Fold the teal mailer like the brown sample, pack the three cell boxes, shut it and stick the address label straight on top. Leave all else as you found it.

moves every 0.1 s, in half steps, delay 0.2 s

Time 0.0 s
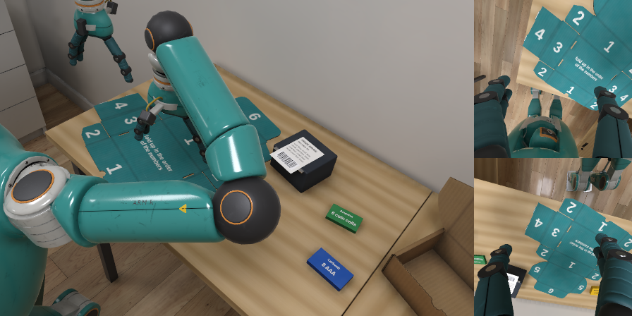C546 R478643394500600500410500544126t500425646i512574647m488574647e508611332 L429642455499600500591500458126t500575645i512426647m488426647e358597474

hold
R500494500 L500494500
R499480498e501488502 L500480500e505500504
R499464498502500499500e500474503 L499462498502500499500e508492504
R500450500e500462503 L499450498e507482500
R500450497e498460501 L499450498e508476497
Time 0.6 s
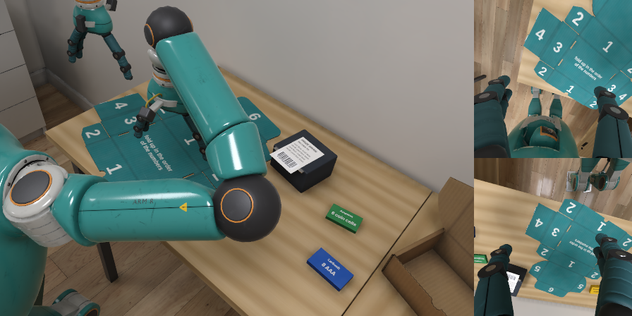C546 R478640394500600500410500544126t500425646i512574647m488574647e509611333 L429639455500600500591500457126t500575645i512426647m488426647e358597474

R500458497e496458498 L500456500e504472495
R500462500e496456495 L500462500e501470494
R500464500502500499500e495454494 L500464500e501468494
R500462500e494452492 L500462500e501468492
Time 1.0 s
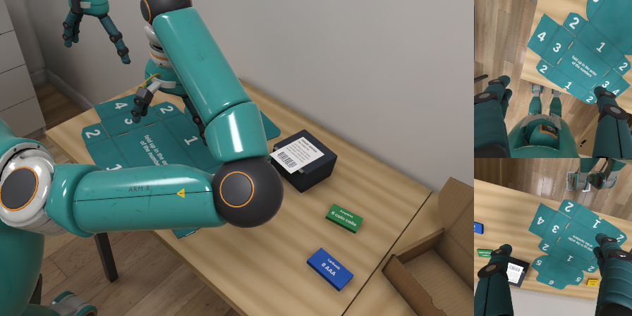C546 R478630393500600501410500544126t500425646i512574647m488574647e508602333 L429628455500600500591500458126t500575645i512426647m488426647e360592474

R500462500e493450490 L502464499e501468492
R501466502497500500500e491446492 L500470500e500472493
R501480502e491450489 L500484503e498480494
R501496502498502501500e497472492 L501500504498500501500e502496499
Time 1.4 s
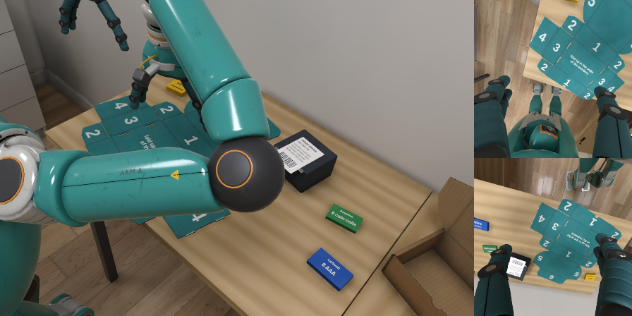C546 R478621393501600501410500544126t500425646i512574647m488574647e507592331 L429620455500600500591500457126t500575645i512426647m488426647e360585472

R501504502e500494497
R503504500500500500500e501504502
R500496500
hold
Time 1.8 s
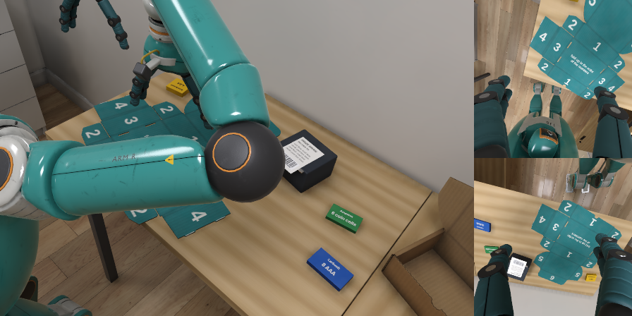C546 R478621394500600499410500544126t500425646i512574647m488574647e505585329 L429620456499600499591501458126t500575645i512426647m488426647e360583472

B499500498
B497499490
B494498475
B490497459
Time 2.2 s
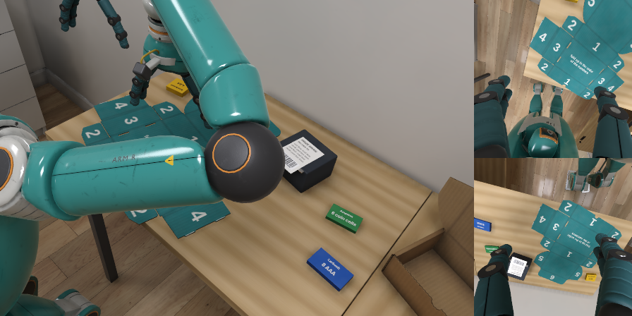C546 R478620393501600500410501544126t500425646i512574647m488574647e505586329 L429620455499600500590500457126t500575645i512426647m488426647e360583471

B486496446
B484495437
B482495431
R500500500 L500500500 B481495428
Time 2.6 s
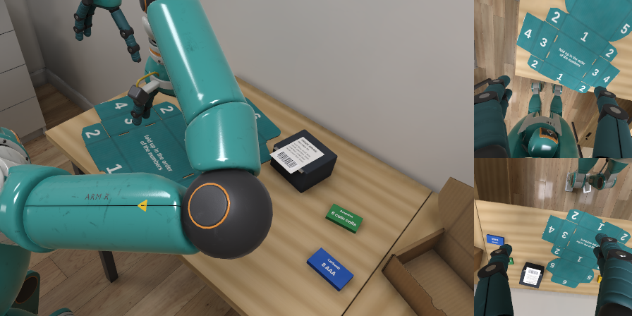C546 R481620374501600500417501556126t500425646i512574647m488574647e500586311 L440620442499600500584500446126t500575645i512426647m488426647e371583468

B482495430
B484495435
B486496445
B489497457
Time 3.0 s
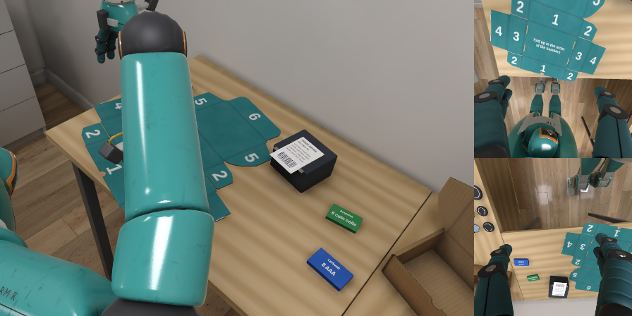C546 R479620340501600500432500573126t500425646i512574647m488574647e481586270 L455620415499600500569501428126t500575645i512426647m488426647e396583455

B493498471
B497499486
hold
hold
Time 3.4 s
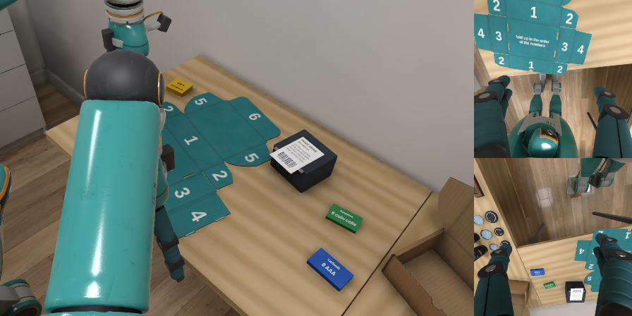C546 R475620326501600500439500579126t500425646i512574647m488574647e472586258 L459620404499600500562501422126t500575645i512426647m488426647e404583449

hold
hold
hold
hold
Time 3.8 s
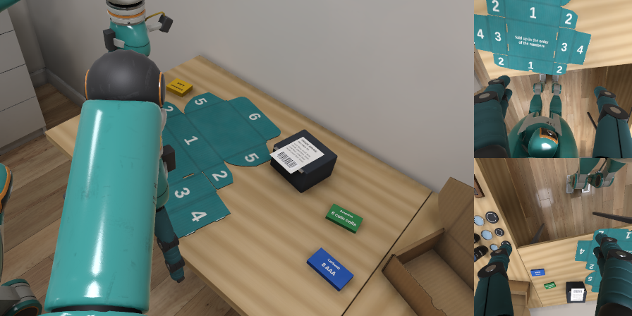C546 R476620327500600499439501579126t500425646i512574647m488574647e472586257 L459620404499600500562500422126t500575645i512426647m488426647e405583449

hold
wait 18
Rt500506500i500494500m500494500 L500514523500474500500t500493500i500507500m500507500e482486516
Rt500512500i500488500m500488500 L498528547500450500500t500488500i500512500m500512500e470488530
Rt500511500i500489500m500489500 L498534560500440500500t500489500i500511500m500511500
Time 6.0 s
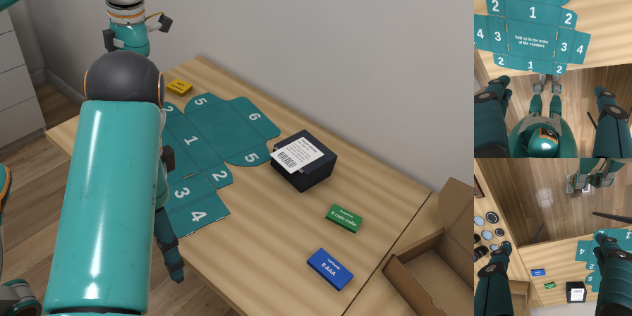C546 R476620327500600500439501579126t500425646i512573647m488573647e472586257 L459620404499600500563500423126t500575646i512426647m488426647e403582450

Rt500509499i500490499m500490499 L500534558500438500500t500491500i500511500m500511500
Rt500507500i500489500m500489500 L501534557500438500500t500493500i500511500m500511500
Rt500506500i500489500m500489500 L500534556500440500500t500494500i500511500m500511500
Rt500506500i500488500m500488500 L500534556499440498500t500494500i500511500m500511500
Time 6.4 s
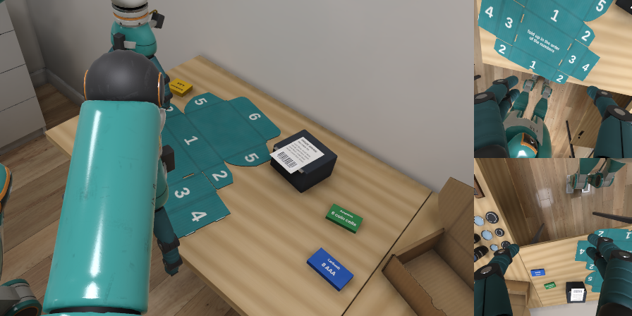C546 R476620327500600500439501579105t500438646i512560647m488560647e472586257 L459626415499600500588501453105t500562646i512440647m488440647e399583456

Rt500507500i500496500m500496500 L498534557500438500500t500494500i500511497m500511497
Rt500507500i500496500m500496500 L498534557500438500500t500493499i500511492m500511492
Rt500508500i500496500m500496500 L500534558502438499500t500492499i500512486m500512486
Rt500499500i500497500m500497500 L500534556502440499500t500491497i500512487m500512487
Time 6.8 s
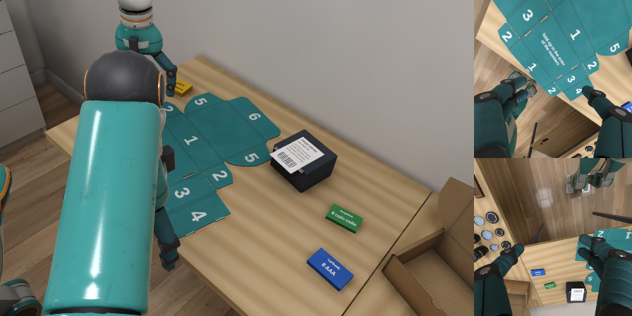C546 R476620327500600500439501579085t500446646i512548647m488548647e472586257 L459634427500600499600500496083t500554646i512454646m488454646e394586462

Rt500507500i500491500m500491500 L500536556500440500500t500491494i500509492m500509492
Rt500503500i500499500m500499500 L501540560498440501500t500491490i500504497m500504497
Rt500501500 L499546561496440501500t500487487i500502499m500502499e479516519
Rt500506499i500496499m500496499 L499556564496440501500t500489490e482524519
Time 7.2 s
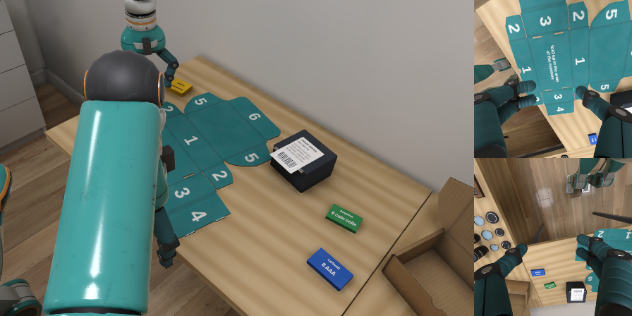C546 R476620327500600500439501579071t500453646i512542647m488542647e472586257 L458642441500600500589500546054t500541641i512470631m488470631e388590467

Rt500501500i500501500m500501500 L500562566494440502500t500494500i500504499m500504499e485538519
Rt500504500i500498500m500498500 L498566567492440503500t500507506i500501500m500501500
Rt500498500i500503500m500503500 L498564567494440502500t500503500
L500564566494440502500t500499495
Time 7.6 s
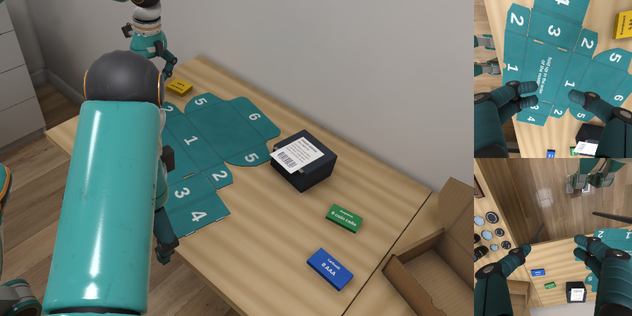C546 R476620327500600500439501579067t500457646i512541646m488541646e472586257 L458653453499600496564503576041t500530631i512472631m488472631e385595470

L500564566494440502500t500495495
L498564567494440502500t500499499
Ri500501500m500501500 L498564567494440502500t500496498i500504498m500504498
L500564566494440502500t500498499i500499500m500499500
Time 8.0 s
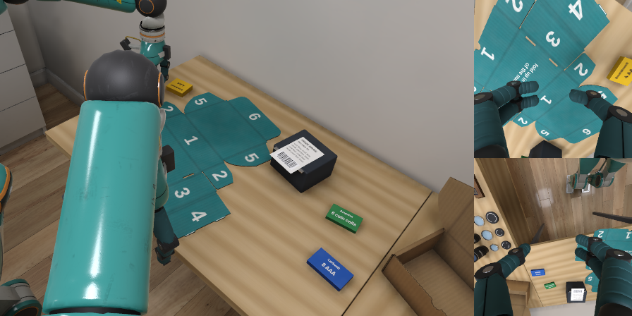C546 R476620327500600500439501579071t500455646i512543646m488543646e472586257 L458667467500600491524509597041t500531630i512472631m488472631e383603473

L499560561494444502500i500499500m500499500
L499538538496464501500
hold
L500500500
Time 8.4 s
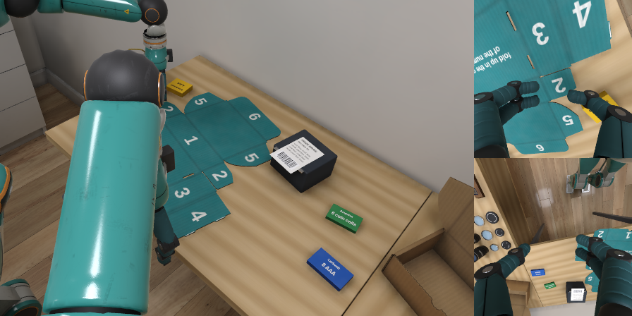C546 R476620327500600500439501579071t500455646i512544646m488544646e472586257 L457682482503599486477514596039t500529629i512473630m488473630e383612473

hold
hold
hold
R502500499
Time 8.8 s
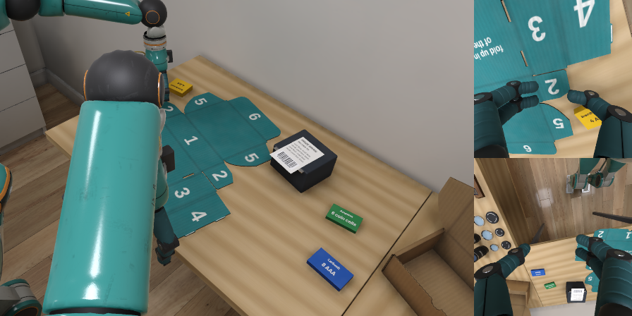C546 R476620327500600500439501579071t500455646i512544646m488544646e472586257 L457682482504599486475514596039t500529629i512472630m488472630e383612474

R503498498503502500500
R506496495
R508496494504504499500
R508496494507504500500
R508496491507504500500
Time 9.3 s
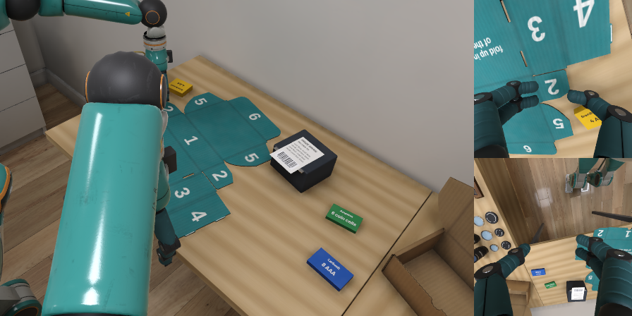C546 R476620326500600501440500580071t500455646i512544646m488544646e471586256 L457682482504599486475514596039t500529629i512472630m488472630e383612474

R511494489508504501500
R514494489510506500500
R514494489513506500500e494524482
R514496489513506500500e495530481
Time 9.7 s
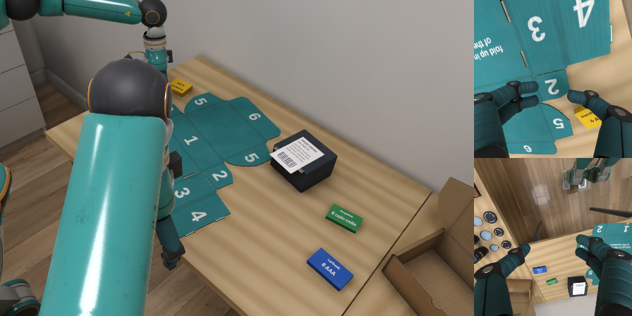C546 R479619324500600506442495582071t500455646i512544646m488544646e470588253 L457682482504599486475514596039t500529629i512472630m488472630e383612474

R516496488514506502500e495532481
R517498487515506503500e493532480
R517500489518504504500e494536482
R518500491518504504500e498542484
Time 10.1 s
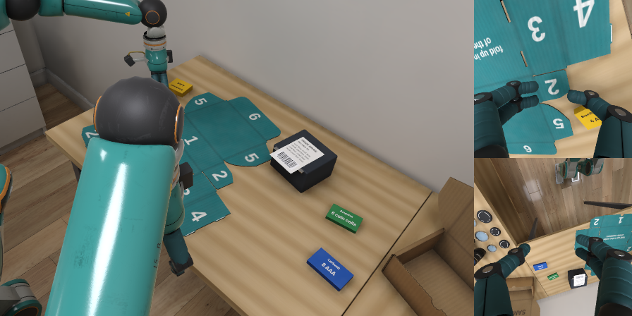C546 R482618323500599516446487583071t500455646i512544646m488544646e468594249 L457682482504599486475514596039t500529629i512472630m488472630e383612474

R519500495521504504500e500546487
R519506498522502506500e503554490
R518508501522500506500e505560494
R519508505523498507500e511560501
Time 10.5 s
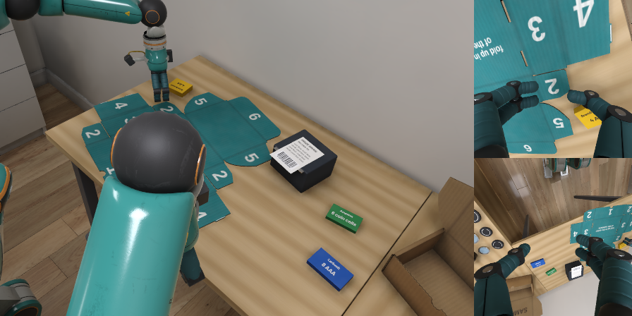C546 R485618321497595530449473582071t500455646i512544646m488544646e467603245 L457682482504599486475514596039t500529629i512472630m488472630e383612473

R520510513525496509500e513560510
R517510519525494509500e518560517
R516512528525492509500e523568523 L500502500
R514512537527488509500e526568533
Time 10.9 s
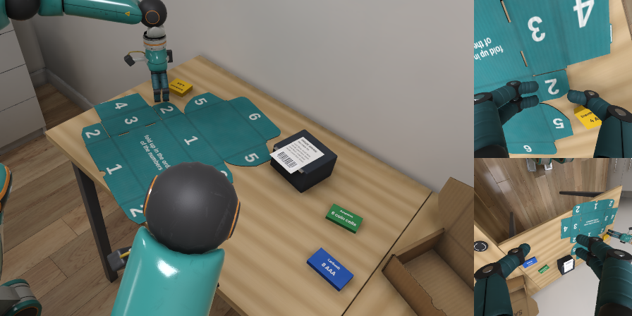C546 R489619323492588546450456575071t500455646i512544646m488544646e469615245 L457682482504599486475514596039t500529629i512472630m488472630e383612473

R511508547527486509500e530564542
R507506555526484508500e533558553
R503508563525480509500e536558560
R499498574523476507500e541548572
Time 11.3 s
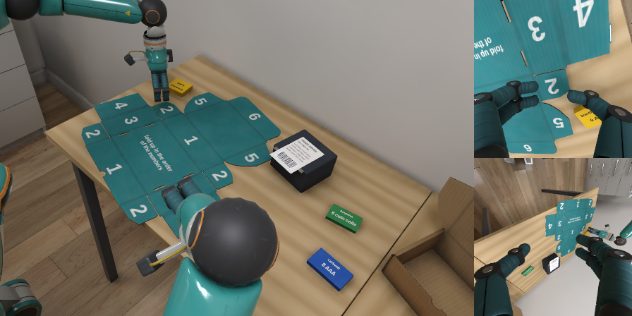C546 R492621332481577561448440561071t500455646i512544646m488544646e475629252 L457681483504599487475514596039t500529629i512472630m488472630e383612473

R492496582523474507500e541544582
R484488588522472506500e540536591
R478488595519472505500e539524596
R475502605507476510500e535514594
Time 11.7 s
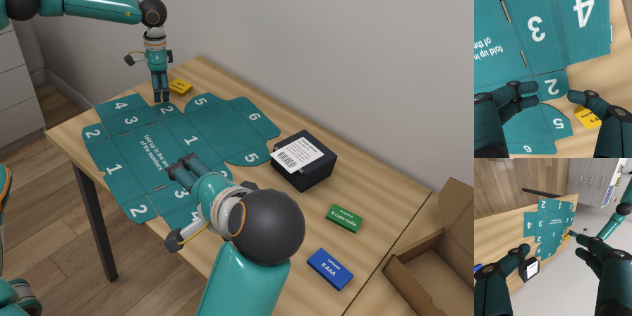C546 R491621348465564568444427539072t500455646i512544646m488544646e483640268 L457682482504599486475514596039t500529629i512472630m488472630e383612474

R476522607493486513500e529504586
R477534604485492514500e521496577
R474542601481494512500e518492572
R470544599477496510500e516488573
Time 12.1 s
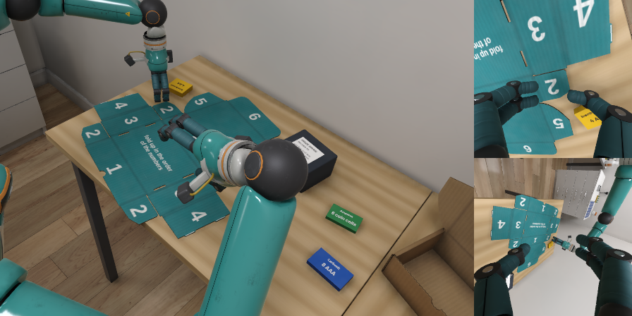C546 R485622370449558564443422526072t500455646i512544646m488544646e491643288 L457682483504599486475514596039t500529629i512472630m488472630e383612474

R465546592476496506500e515486572
R460546589477496503500e511482570
R457548581476498498500e508478567
R456548574476498496500e504474565
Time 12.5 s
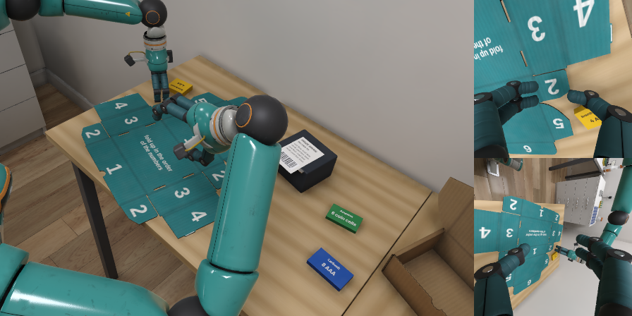C546 R477631390442563551447423536072t500455646i512544646m488544646e494640304 L457682482504599486475514596039t500529629i512472630m488472630e383612474

R457552569477498493500e502472564
R459552562477498490500e500468563
R462554555476498486500e498468560
R467552548478500484500e497468558
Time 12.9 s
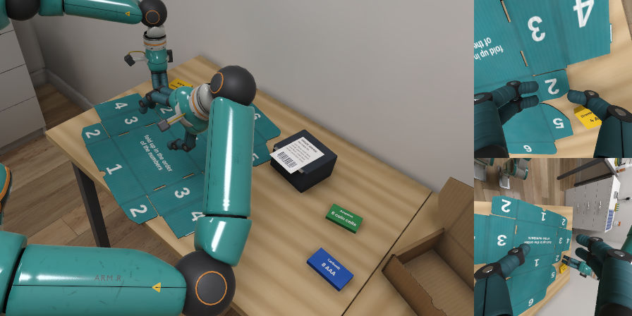C546 R468642406443573537444432547072t500455646i512544646m488544646e495635319 L457682483504599486475514596039t500529629i512472630m488472630e383612473

R472548542479500483500e495466552
R476550534481500482500e494466548
R482546529483502478500e491464545
R488546524483502478500e489466541
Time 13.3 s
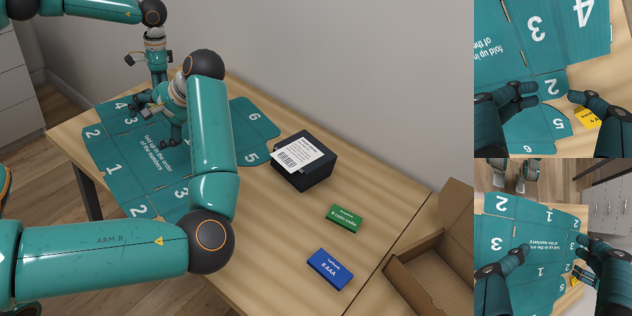C546 R460654416452585523436448557072t500455646i512544646m488544646e494628332 L457682482503599486475514596039t500529629i512472630m488472630e383612474

R494540522486502478500e489466539
R499540518489502479500e490470536
R503536513489502479500e489472531
R507528510490502480500e488470530
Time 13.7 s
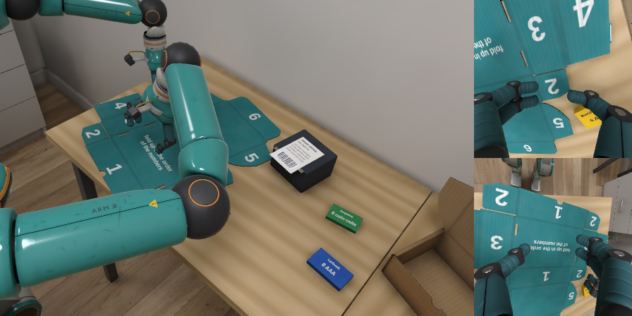C546 R458664421467593513430466563072t500455646i512544646m488544646e492620341 L457682483504599486475514596039t500529629i512472630m488472630e383612473

R509526508490502480500e488472527
R513524507493502480500e490476523
R513520507494502482500e489478521
R514514505495502484500e489480516
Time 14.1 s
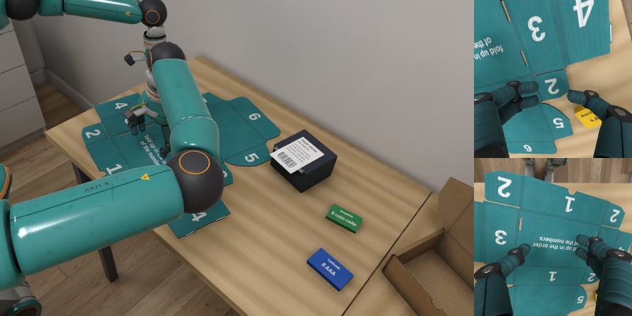C546 R459671424482598505427483566072t500455646i512544646m488544646e489614347 L457682482504599486475514596039t500529629i512472630m488472630e383612473

R512512503496502485500e493482513
R511512501497502490500e494486512
R510508503497502492500e495490509
R510502503500500493500e495488506
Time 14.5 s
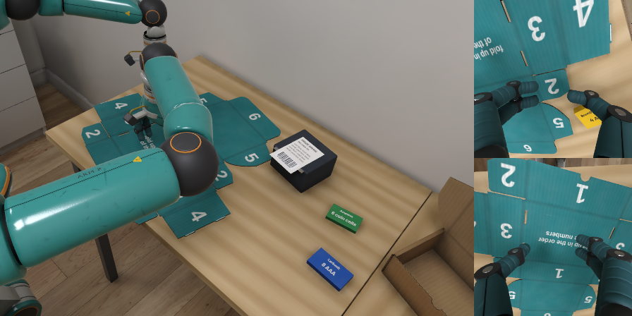C546 R463674425494600502426495567072t500455646i512544646m488544646e487610351 L457682482504599486475514596039t500529629i512472630m488472630e383612473

R506506501498500494500
R503502500
hold
hold
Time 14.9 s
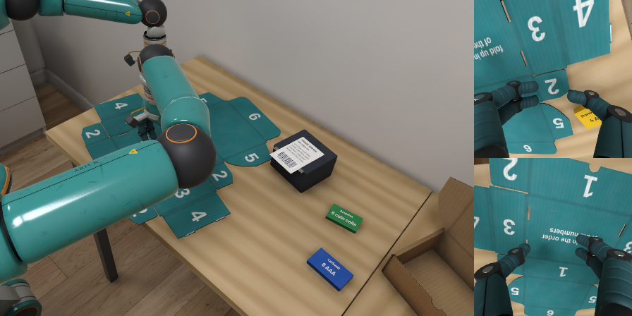C546 R465676425500600500426500568072t500455646i512544646m488544646e486608353 L457682482504599486475514596039t500529629i512472630m488472630e383612473

hold
R495528504 L494524505
R490556507502498499500 L486546511500498500500
R490566507 L487552510
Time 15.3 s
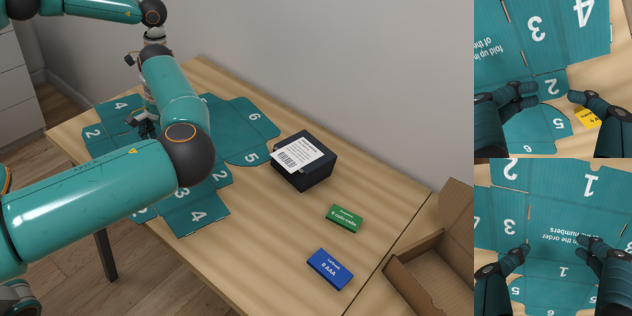C546 R465676425500600500426500568072t500455646i512544646m488544646e486608353 L457682483504599486475514596039t500529629i512472630m488472630e383612473

R493556508 L496540505
R497546502 L500538500
R497536500 L500534500
R500522500 L500522500
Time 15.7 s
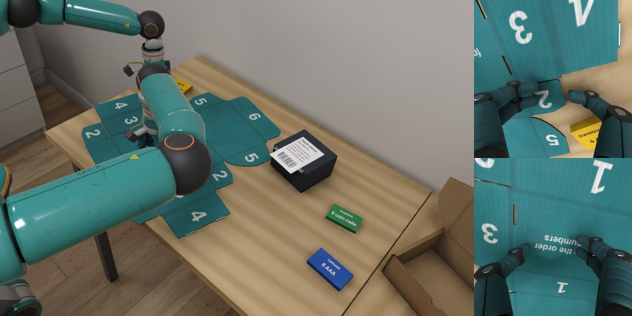C546 R463689426500600500426500567072t500455646i512544646m488544646e485615355 L455692484504599486474514596039t500529629i512472630m488472630e382617474

L500518497t500502502
Lt500502503
Ri500502501m500502501 Lt500502504
Rt500502501 L500514497
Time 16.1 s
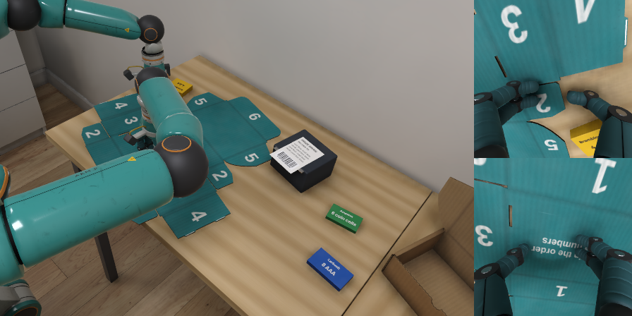C546 R462690427501600501426500567072t500454645i512543646m488543646e484617356 L455694484504599488474513596038t500528627i512472630m488472630e383618473

L500508497t500503505
Ri500503502m500503501 L500502497t500503505
Rt500503501 L504504492t500503505
Ri500504501 L506506488t500503504
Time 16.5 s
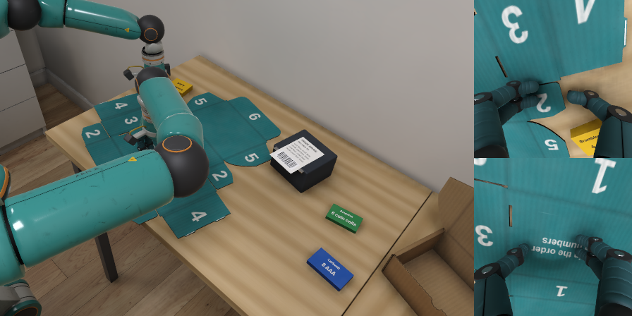C546 R462690427501600501426500567072t500454645i512543646m488543646e484617356 L455694484504599488474513596038t500528628i512472630m488472630e383618473

Rm500503500 L511508484
R502522499t500503500m500503500 L511510484
Ri500504501 L509510488t500500502
Ri500504501m500503500 L505508494
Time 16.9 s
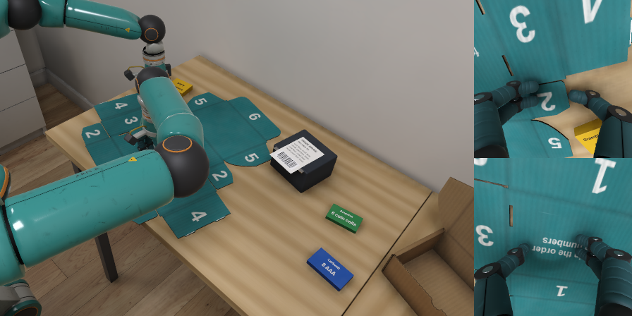C546 R463690427500600501426500567072t500454646i512543647m488543647e484617355 L456693482504599488474513596041t500531631i512472630m488472630e383618473

L505498494t500499501
Rm500503500 L505484491t500498501
Ri500505501 L507470490492500499500t500496500
L510460487488500497500t500495498
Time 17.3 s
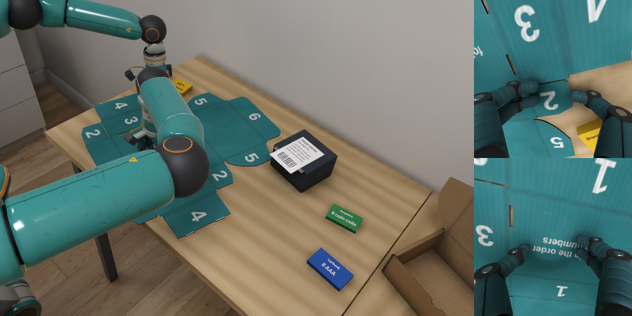C546 R463690427500600501426499567072t500455645i512543646m488544647e484617355 L456693481503599488474513596043t500533632i512472630m488472630e384618473

L515456481486502495500t500493497
L519456473484502495500t500492496
L526460462484502495500t500490496
Rt500504500i500506501 L530470454483502498500t500490496
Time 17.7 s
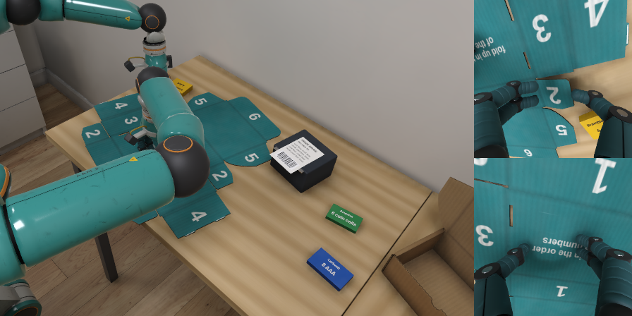C546 R463690427500600501426500567073t500454645i512543646m488545646e484617355 L458684480506598481474520594045t500535632i512472630m488472630e383615473

Rm500500501 L533482447486502498500t500491498
L530496447492502499500t500494500
Rt500503501m500499500 L529508450497502500500t500499502
L529518452504500502500t500502503
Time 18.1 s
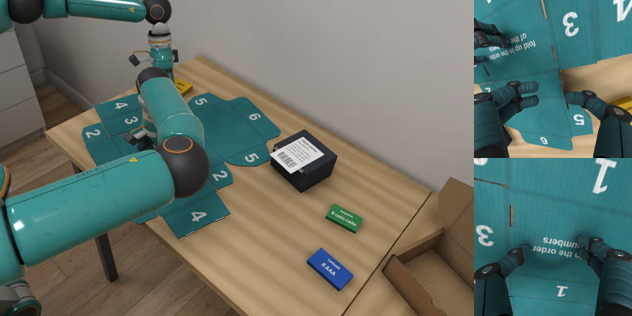C546 R463690426500600501426499567073t500455645i512544646m488546647e484617355 L464677471508596472475529592034t500524626i512472630m488472630e386613472

Rm500498500 L528530458511500504500t500504503
Ri500506501 L528536461515500503500t500504503
Rm500498500 L523542467514500505500t500504502
L517542477511500504500t500503502
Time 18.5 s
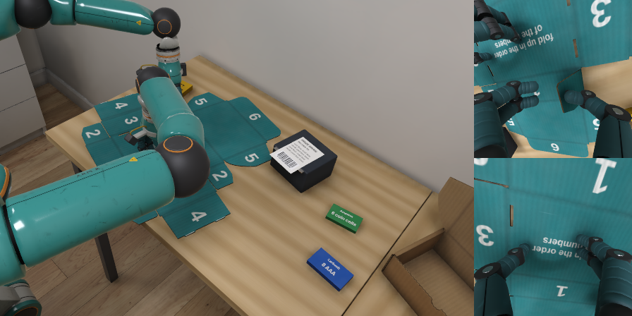C546 R463690426500600501426500567073t500455646i512544647m488546647e484617355 L470682460506598479475522594036t500526629i512472630m488472630e393614467

Rm500497500 L512542486510500503500t500503501
L507532492508500501500
Rt500503500 L496488511t500502500
Ri500507501 L483444531
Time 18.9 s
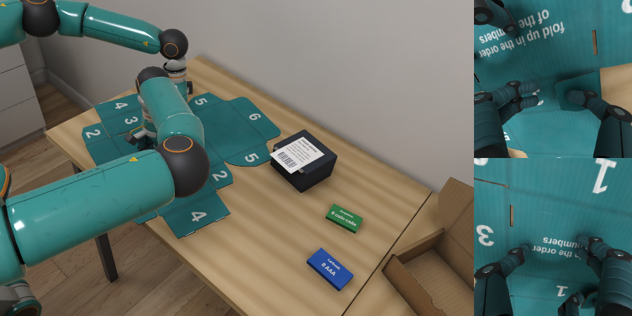C546 R463690426500600501426500567072t500455646i512544647m488544647e484617355 L472689457504599486474515595039t500528630i512472630m488472630e397616464

L474426545
Rm500498500 L469434549t500500499
L460452559t500499499
L445472560
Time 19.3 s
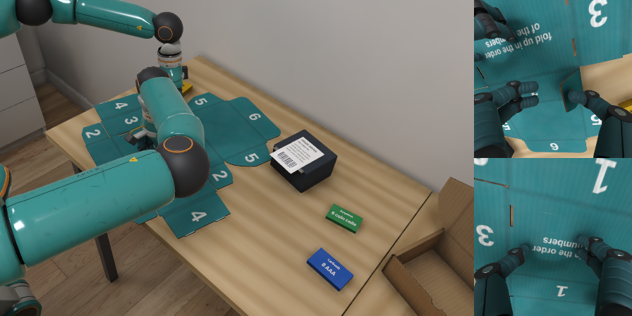C546 R463690426500600501426500567072t500455645i512544647m488544647e484617355 L468678463504599487474514596040t500530630i512472630m488472630e393611467

L429488542
L417496516e417478539
L407500501
L405502492
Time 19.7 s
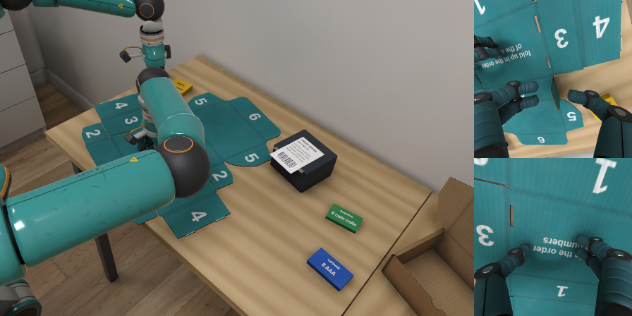C546 R463690426500600501426499567071t500455645i512544647m488543647e484617355 L455672472504599487474514596039t500529629i512472630m488472630e381607474

Rm500499500 L406510486
Rm500500501 L413514479
Rm500501500 L417522468
L423528459
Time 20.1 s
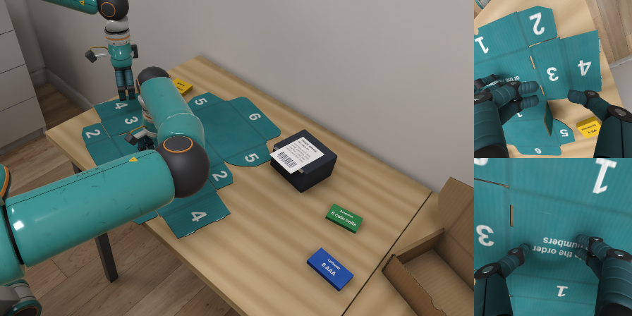C546 R463690426500600501426499567071t500455645i512544647m488543647e484617355 L435673470504599487474514596039t500529629i512472630m488472630e361603481

Ri500507500 L423534453
L430532455
L456522473
L485508491
